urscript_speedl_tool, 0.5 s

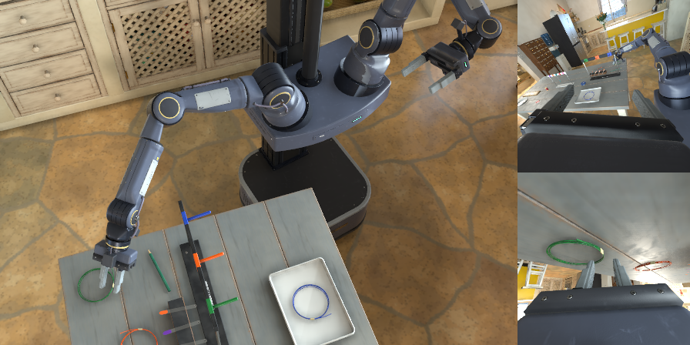R -437 1638 662, -23 73 -64, 94 0 -34, 34. L 414 1253 1084, -82 24 -52, -41 39 83, 110. Base. Camera 1668, -1 84 54, 100 1 0

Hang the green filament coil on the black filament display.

speedl(in_tool([0.018, 0.000, 0.019, -0.01, 0.01, 0.01]), a=5) # right
rq_move(176) # right
speedl(in_tool([0.000, 0.000, 0.000, 0.00, 0.00, 0.00]), a=5) # left
rq_move(0) # left
set_base([0.000, 0.000, 0.000])
